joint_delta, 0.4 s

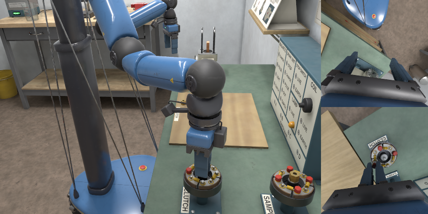R joints 48 29 73 0 -102 -33, 436 -606 150, 0 0 -100, 25 97 0, 12. L joints 21 -25 136 0 -112 5, 259 284 154, 0 0 -100, -44 90 0, 94. Torso joints 776. Base. Camera 438 -1113 593, -15 86 -48, 99 15 -5

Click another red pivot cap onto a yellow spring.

R499499469500532501495 B500500500
